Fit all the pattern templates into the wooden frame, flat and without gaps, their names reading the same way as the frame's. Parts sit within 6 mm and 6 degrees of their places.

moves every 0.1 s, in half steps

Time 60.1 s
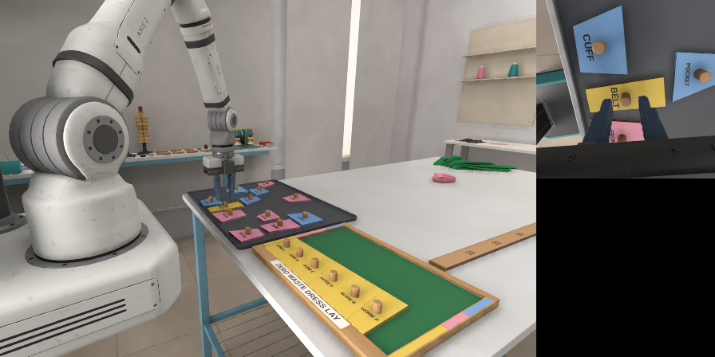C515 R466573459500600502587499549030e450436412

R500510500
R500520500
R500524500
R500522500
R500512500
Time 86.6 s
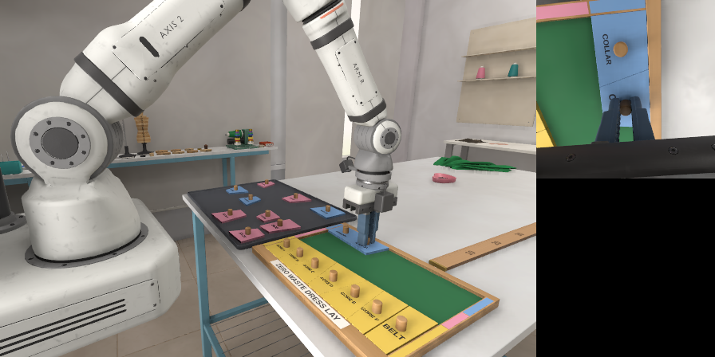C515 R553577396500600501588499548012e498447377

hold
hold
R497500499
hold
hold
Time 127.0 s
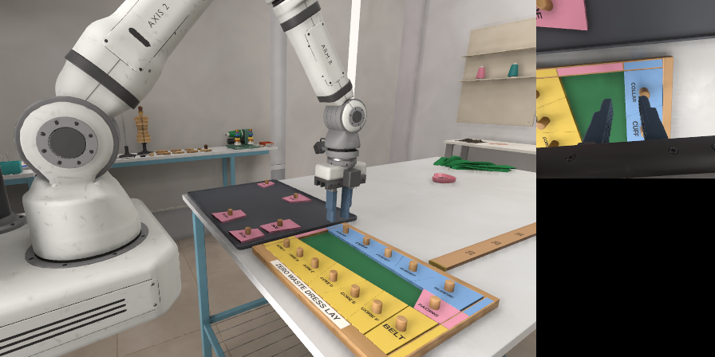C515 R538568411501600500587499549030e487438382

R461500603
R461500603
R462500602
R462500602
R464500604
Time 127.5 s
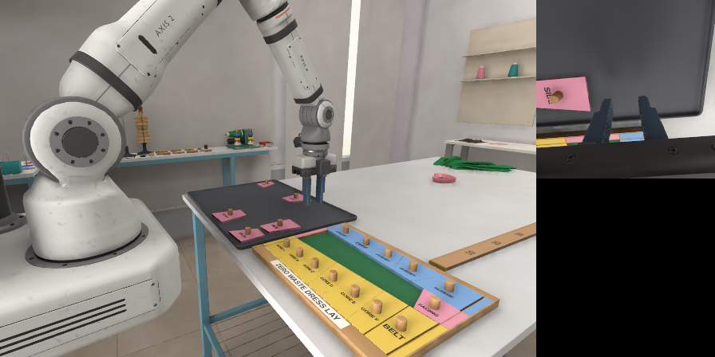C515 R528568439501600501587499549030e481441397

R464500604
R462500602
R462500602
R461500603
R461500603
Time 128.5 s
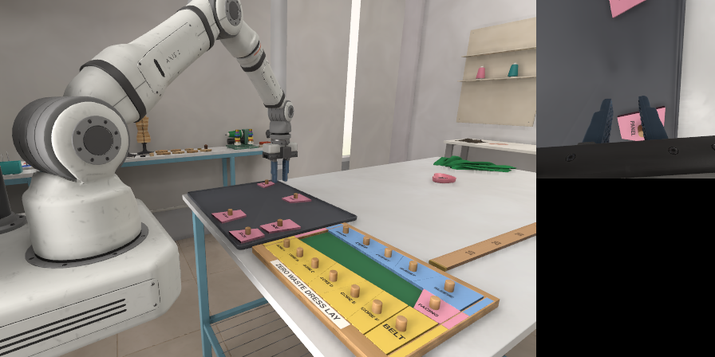C515 R508568492500600501587499549030e470457425

R461500603
R462502602
R465504598
R471510582
R476516564
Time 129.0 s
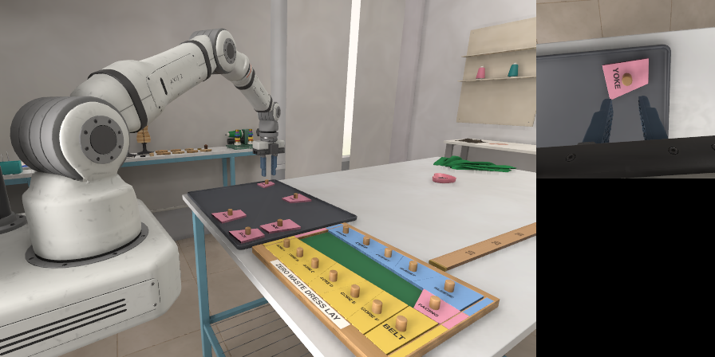C515 R498570519500600501587499548030e465474439

R485520539
R495518518
R499510506
hold
hold
hold
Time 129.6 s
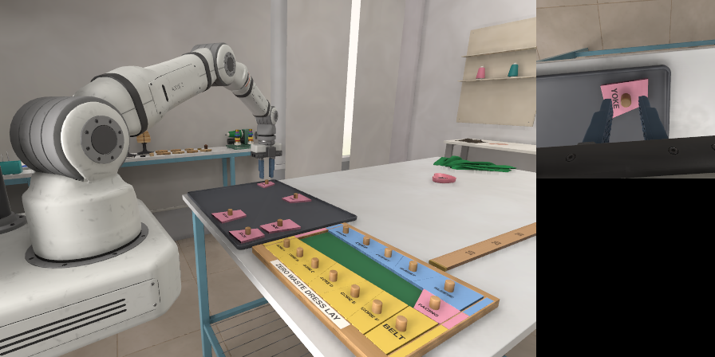C515 R496573523500600501587499549030e464481442

hold
hold
R501510497501500502500
R501522497
R502526499
R500522500
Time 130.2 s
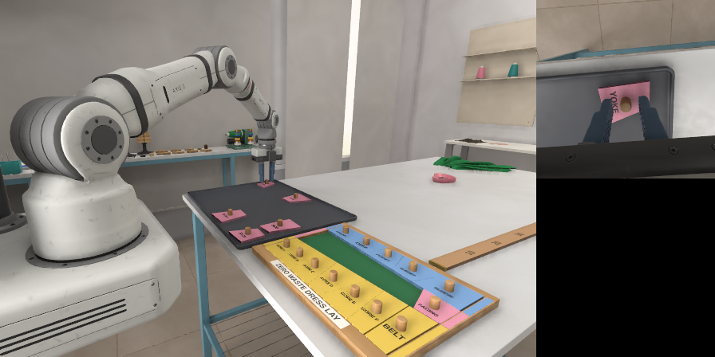C515 R497577523499600502587500548030e465483443

R500512500
hold
hold
R500500500500500500470
hold
hold
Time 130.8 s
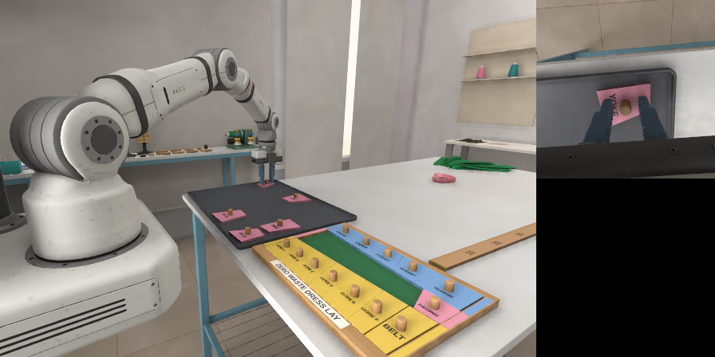C515 R497578523499600502587500548029e465484443

R499498498
hold
hold
hold
hold
R500490500
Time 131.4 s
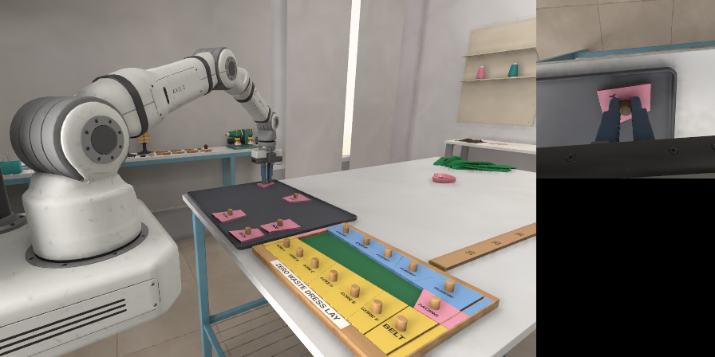C515 R496578523499600502587500548012e465484443

R502478499
R506460487
R511450469
R520454441
R530468415
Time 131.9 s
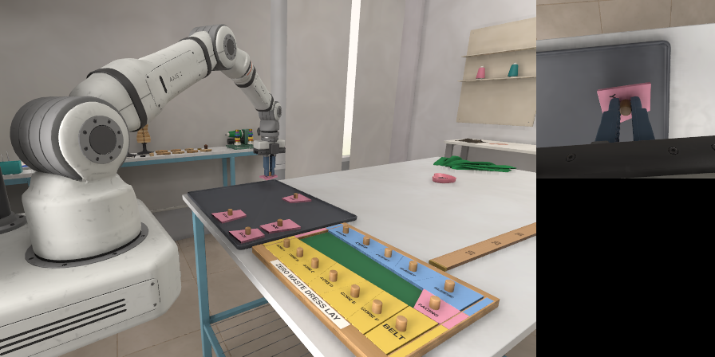C515 R500568514499600502587499549012e466473438

R534482400
R535492395
R535498395
R536500396
R536500396
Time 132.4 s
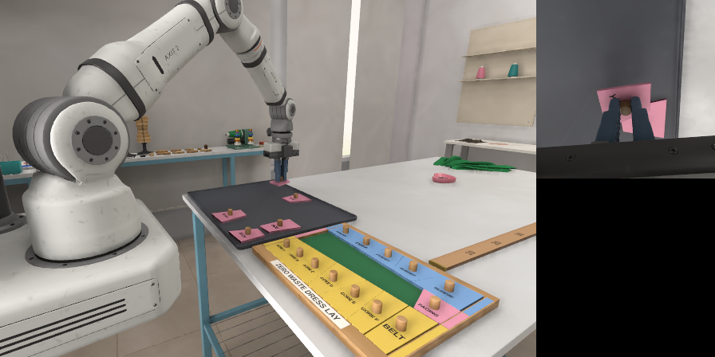C515 R510567486499600502587500549012e471455423

R535498395
R535498395
R535498395
R536500396
R538498395
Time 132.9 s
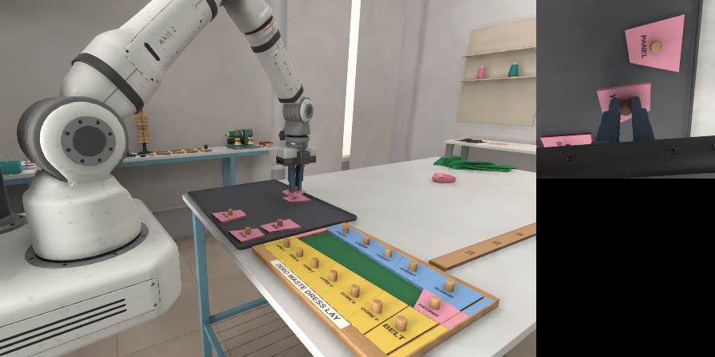C515 R519567461499600502587500549012e476445408

R538498395
R535500395
R536500396
R536500396
R536498396
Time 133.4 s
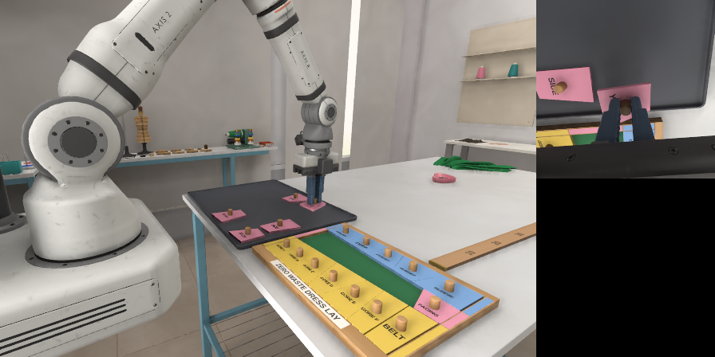C515 R530567429499600502587500549012e481439394

R535498395
R536498396
R536500396
R536500396
R535500395
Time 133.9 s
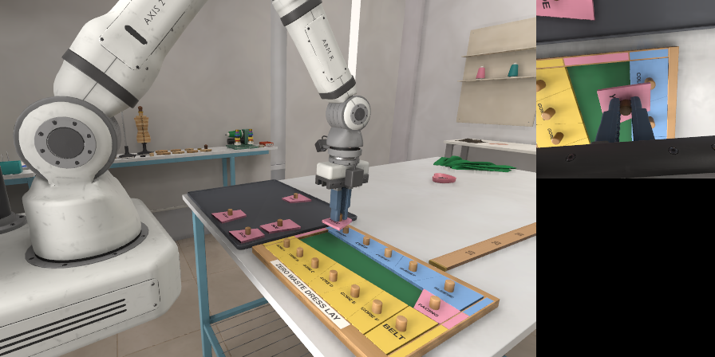C515 R540567401499600502587500549012e486437379

R537500393
R538500395
R538500398
R536500396
R535502397
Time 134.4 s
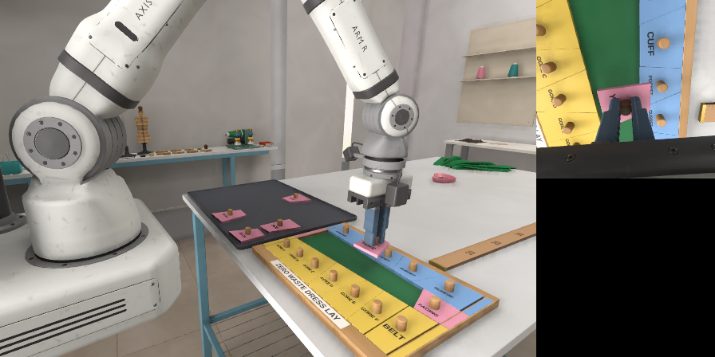C515 R550567373499600501587500549012e491437365

R534508403
R527522422
R520532443499500498500
R510532472
R502524492
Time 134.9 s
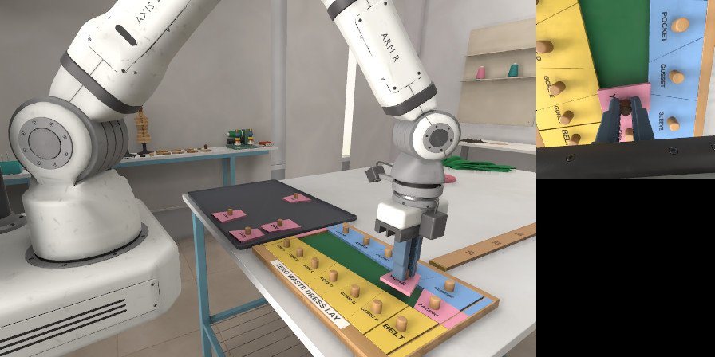C515 R555573357500600501587500549012e498442356

R500514500
hold
hold
hold
R498504501
R500510500
